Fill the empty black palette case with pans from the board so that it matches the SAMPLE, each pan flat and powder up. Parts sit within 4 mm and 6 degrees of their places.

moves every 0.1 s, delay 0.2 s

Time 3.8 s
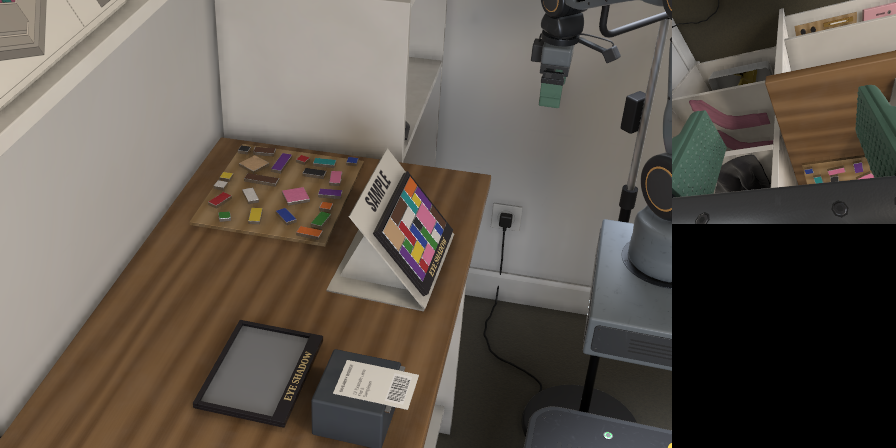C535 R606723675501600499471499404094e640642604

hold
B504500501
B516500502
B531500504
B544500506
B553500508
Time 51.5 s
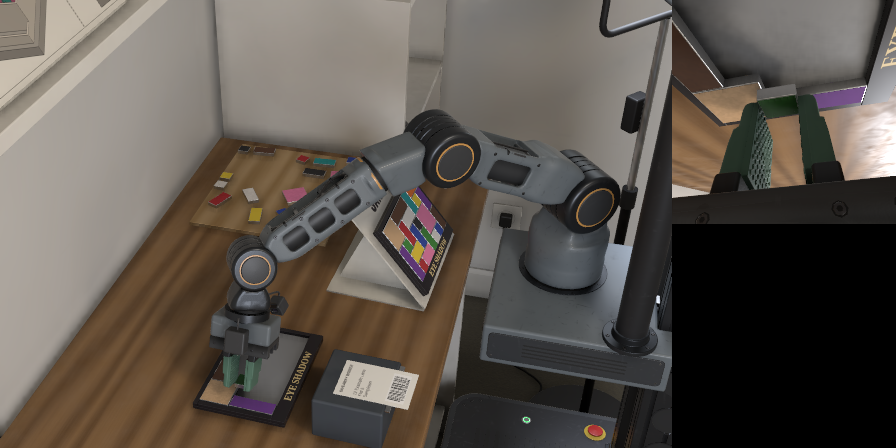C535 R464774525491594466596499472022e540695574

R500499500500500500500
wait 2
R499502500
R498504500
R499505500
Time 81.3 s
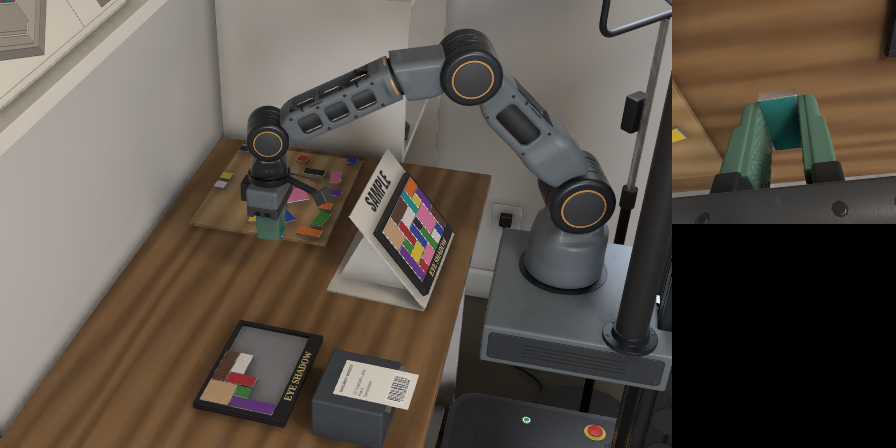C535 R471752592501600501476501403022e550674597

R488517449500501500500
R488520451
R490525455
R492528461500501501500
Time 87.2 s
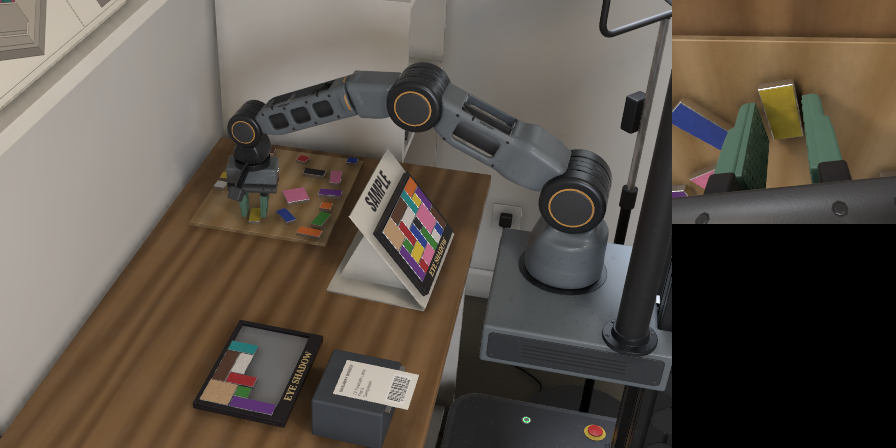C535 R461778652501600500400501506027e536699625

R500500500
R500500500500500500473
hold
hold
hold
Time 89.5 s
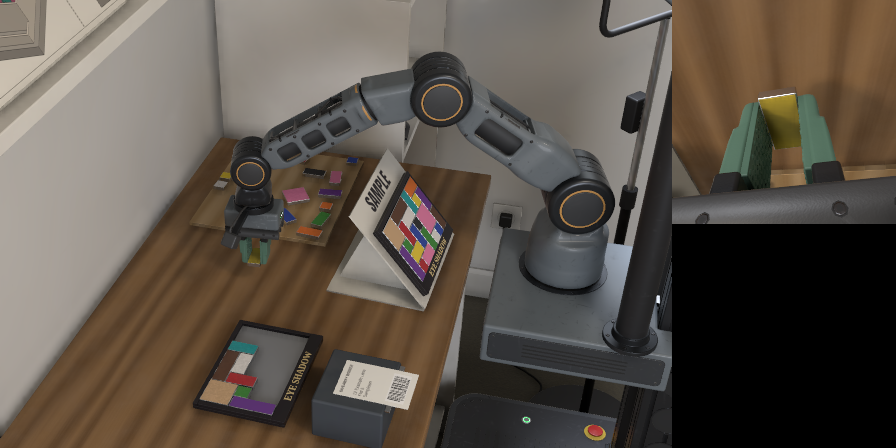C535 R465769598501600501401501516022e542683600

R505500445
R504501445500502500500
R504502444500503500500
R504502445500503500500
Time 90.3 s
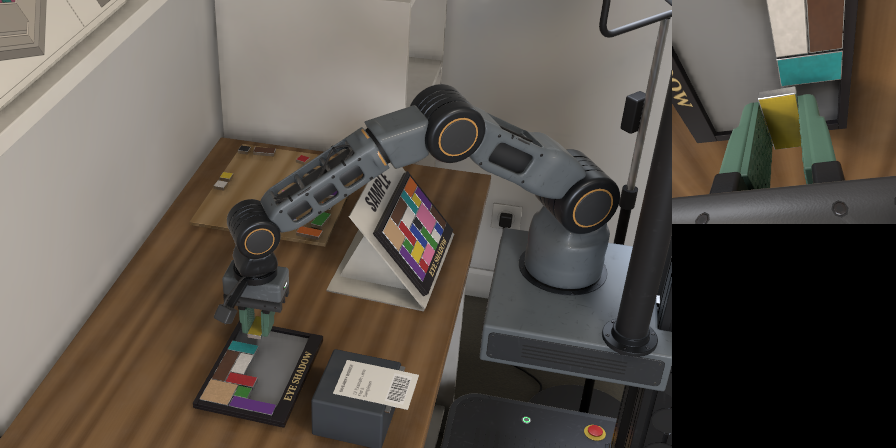C535 R469771550501600501403500524022e543688578

R503508460499502500500
R503508468499502500500
R502509479
R501509488
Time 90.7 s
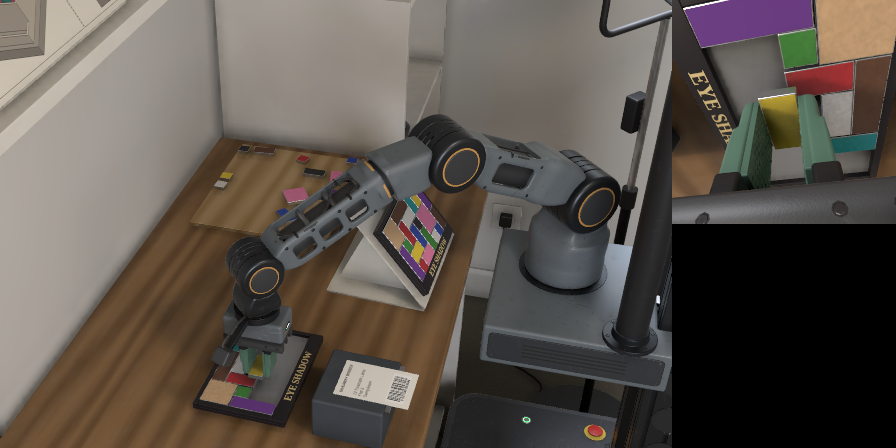C535 R471774533501600501404501527022e542696569

R500505495
hold
hold
hold
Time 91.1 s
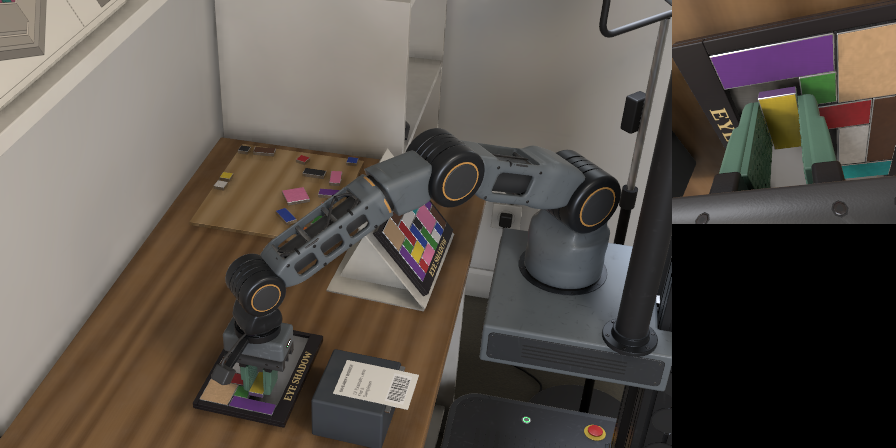C535 R471776529501600500404501528022e541699567

R500501501
R499503501
R499505500501500500500
R499505500
R499503499
hold
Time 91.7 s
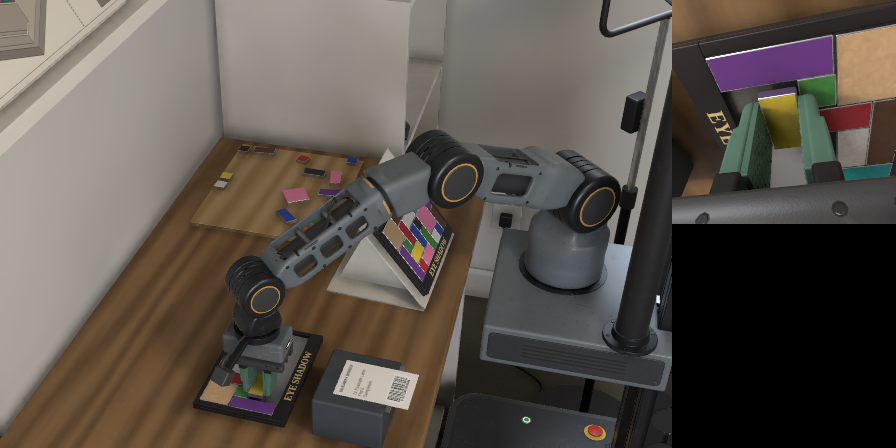C535 R471778529501600501404500528022e541700567

R500500500500500500510
R500500500500500500505
hold
hold
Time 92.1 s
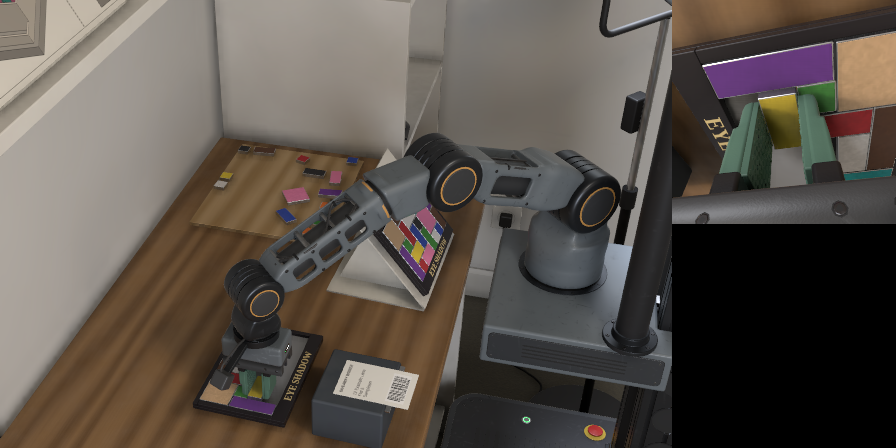C535 R471778529501600501404500528022e541701567

hold
hold
hold
hold
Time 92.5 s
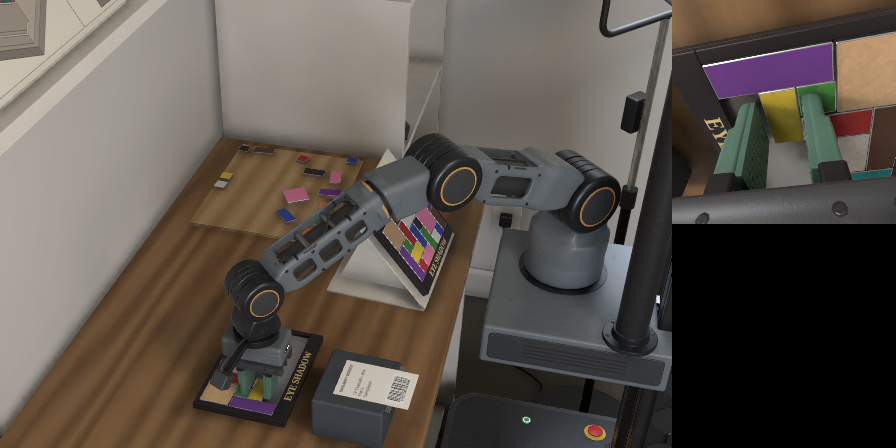C535 R470778529501600501404500528027e541701567

R500494503
R501488508500499500500
R502486519500496500500
R503487531500493500500
R503489543500491500500
R504491550500490500500
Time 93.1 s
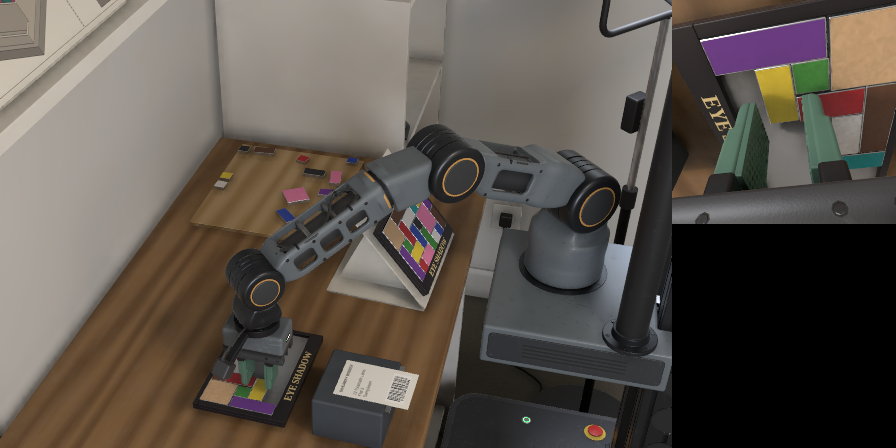C535 R471774535501600501403500524027e542693571

R504493552500489500500
R505494553500489500500
R505496554500489500500
R505496553500489500500
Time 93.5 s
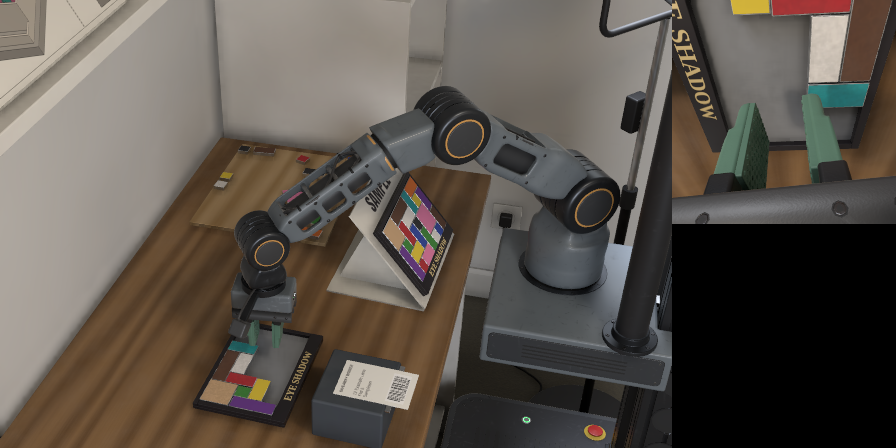C535 R473770556500600501400500508027e545683582

R504497554500488500500
R504497554501488500500
R505498553501489500500
R505498553500489500500
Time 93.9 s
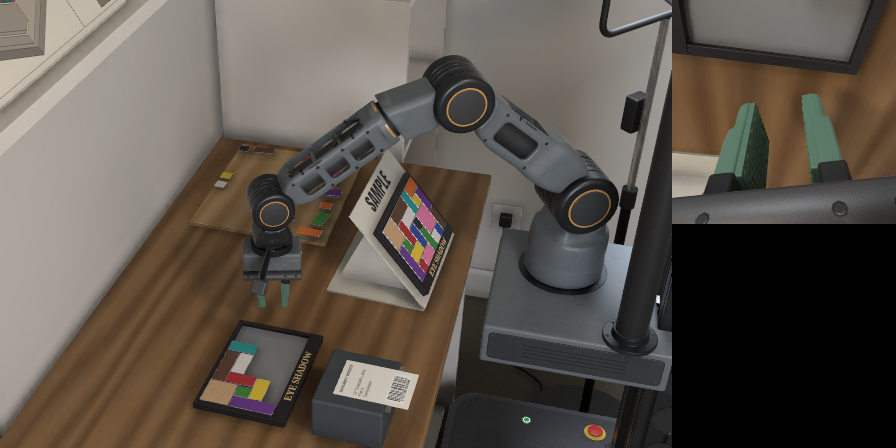C535 R475769579500600500400500491027e548677593

R505498554500489500500
R504498554501489500500
R504499553501489500500
R504500553500488500500
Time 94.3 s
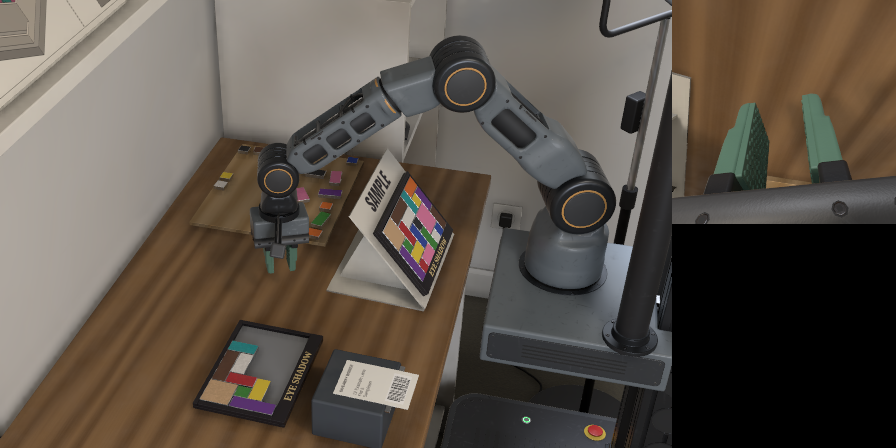C535 R477768602500600500403500475027e550674603

R505500553500488500500
R505500554501489500500
R505500553501489500500
R504500554501488499500
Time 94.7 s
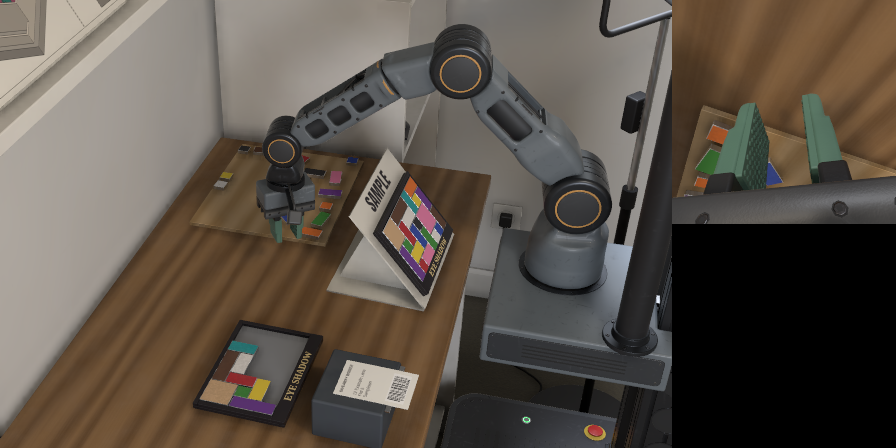C535 R479768625500600499409500459027e551674613

R504501554500488499500
R504501554500489500500
R505502553501489500500
R505502553501489500500
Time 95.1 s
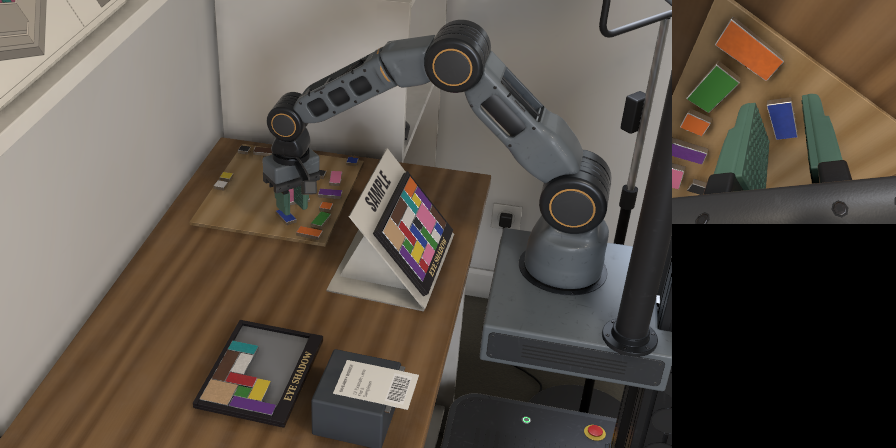C535 R480768648501600499417500444027e550678623

R505502554500489500500
R505503553500489500500
R504504553501488500500
R504504552501489500500
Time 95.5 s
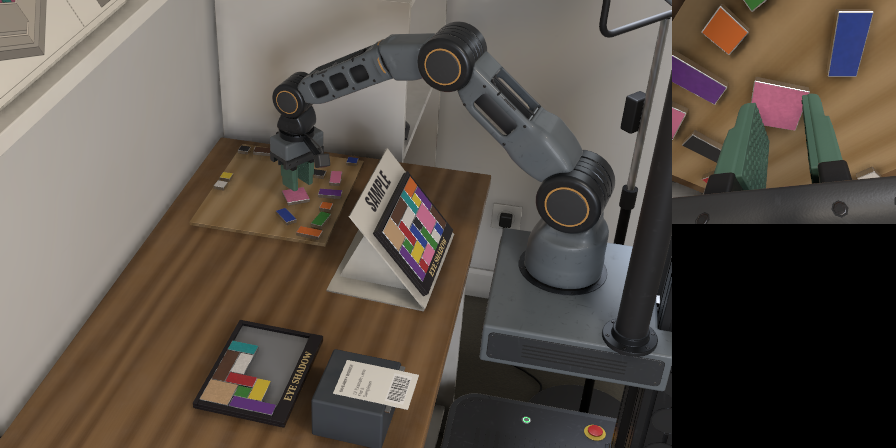C535 R482769671501600499428500431027e549685634

R504505550500490500500
R504506546500490500500
R503507539501491500500
R503507531501494500500
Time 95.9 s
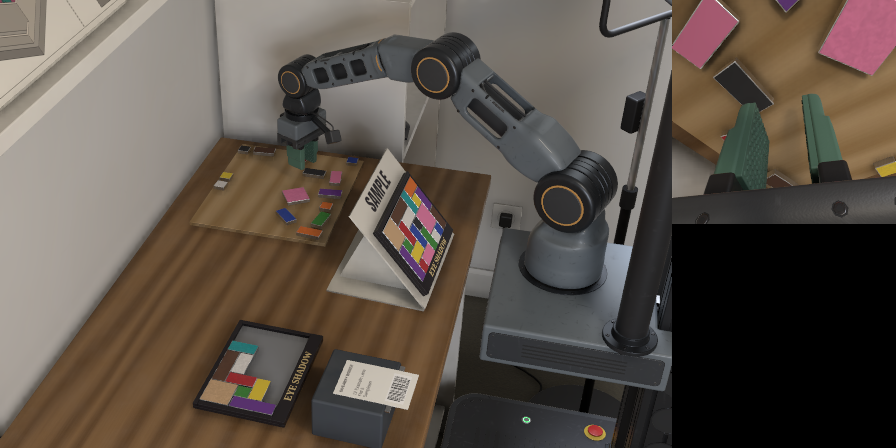C535 R484771693501600499440500420027e548696645

R502508520501496500500
R501508512500497500500
R500504505
R500501502
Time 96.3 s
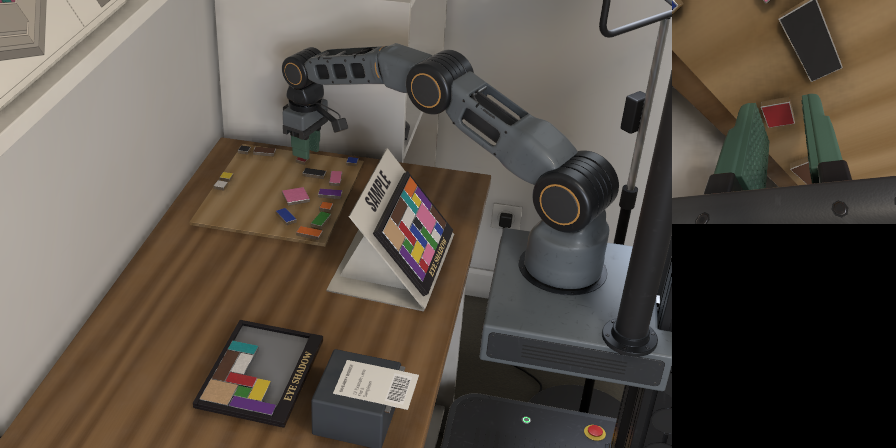C535 R485774704501600499447500415027e547705650

hold
hold
R500505500
R500510500501500500500
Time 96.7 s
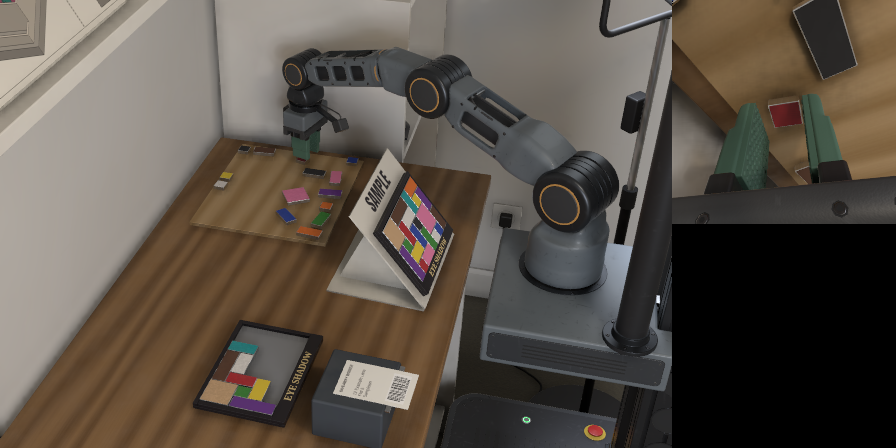C535 R485775705501600499448500415027e547706651

R500512500
R499509500
R500506500
R500504500
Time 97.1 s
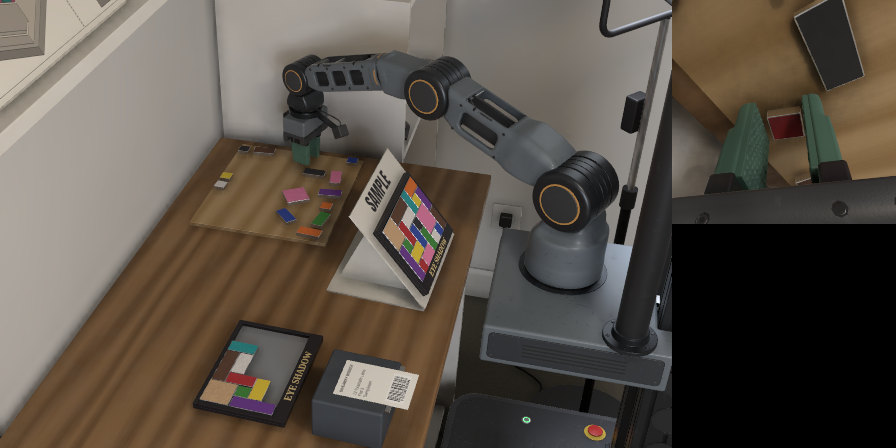C535 R485779705501600500448501415027e547708651

hold
hold
R500499500500500500473
hold
hold
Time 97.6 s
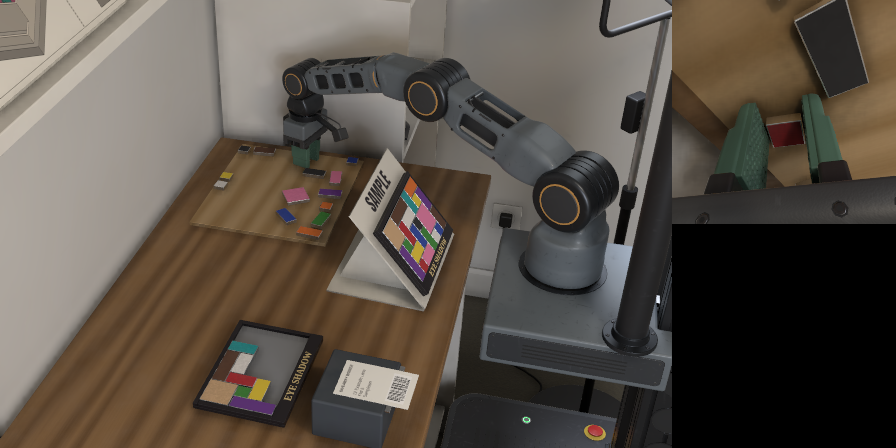C535 R485780705501600500448501415027e547708651

hold
hold
hold
hold
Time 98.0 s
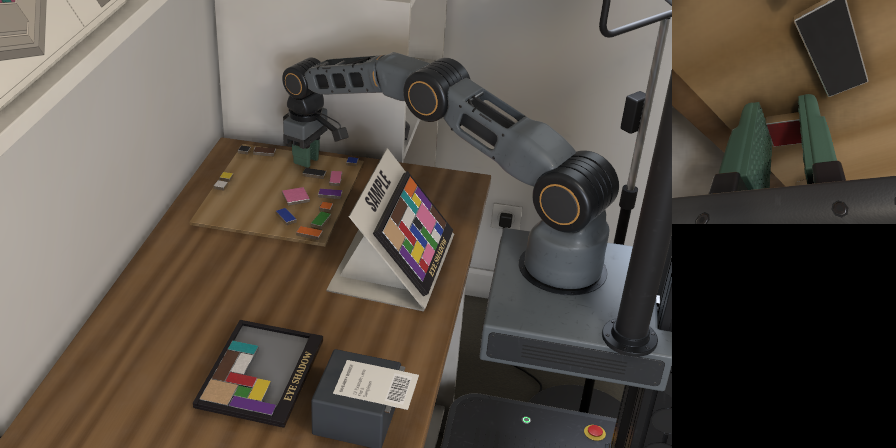C535 R485780705501600500448501415022e547708651

hold
R500494497500499500500
R499488492500496500500
R499486480500489500500
R498487467500482500500
R497489455500476500500
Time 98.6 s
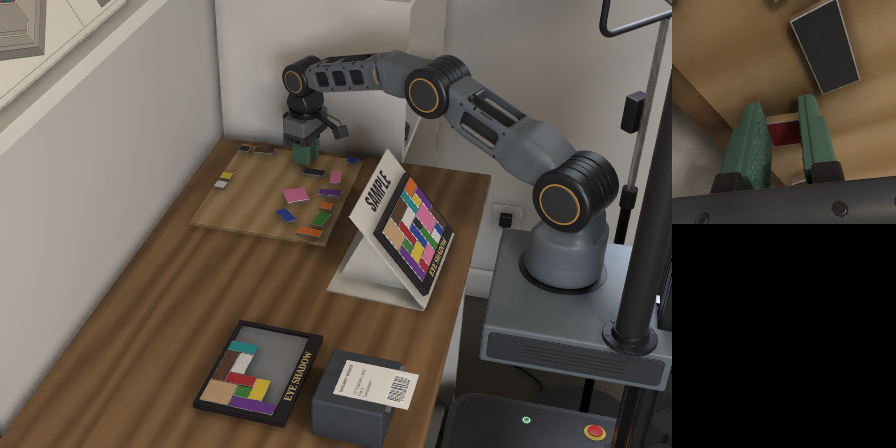C535 R485777703501600500452501412022e547702649

R496491449500473500500
R496493447500471500500
R497494446500470500500
R497496445500470499500
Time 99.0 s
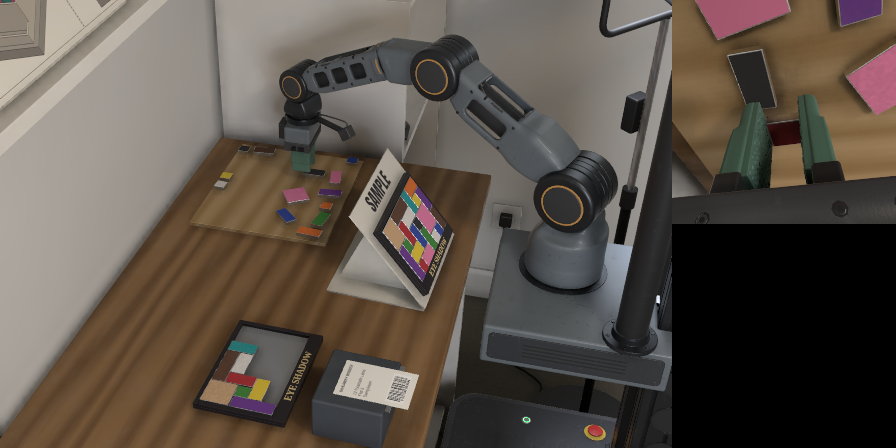C535 R484772683500600501486501401022e549688637

R496496445499471499500
R496497445499471500500
R497497447500471500500
R497498446500470500500
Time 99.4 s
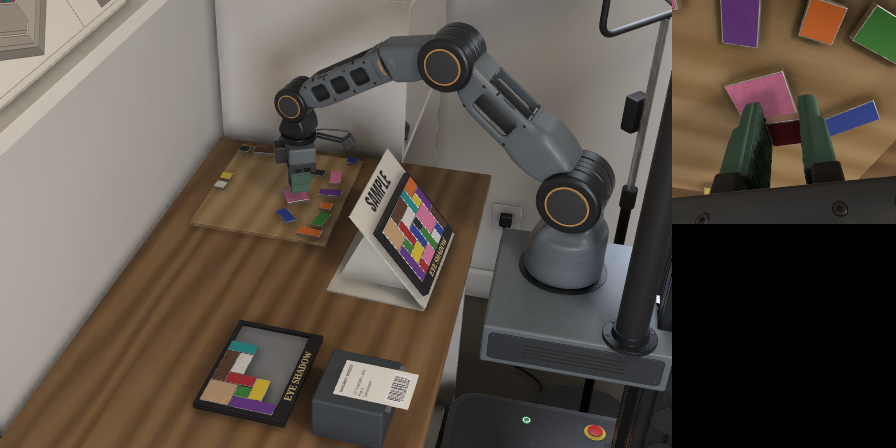C535 R482771660501600501530500405022e550679626

R496498446500471500500
R496498446500471500500
R496499446499470500500
R496499446499470499500
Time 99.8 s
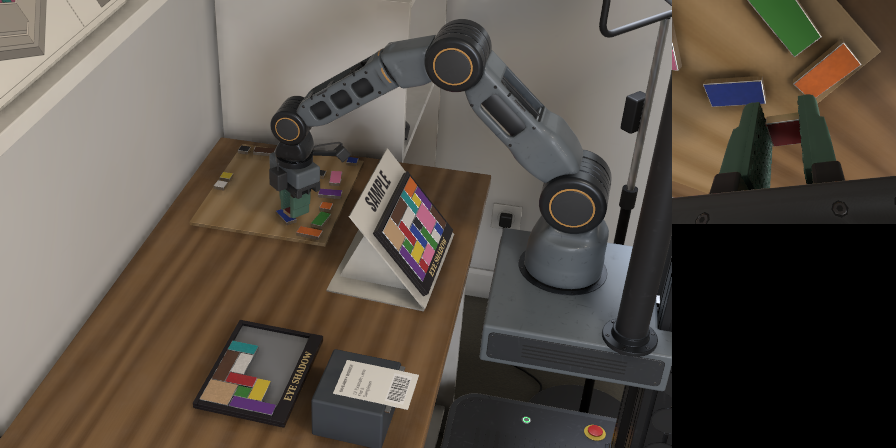C535 R481770637500600501568501426022e551675615

R496499446500471500500
R497499445500471500500
R497500446500471500500
R496501446499471500500
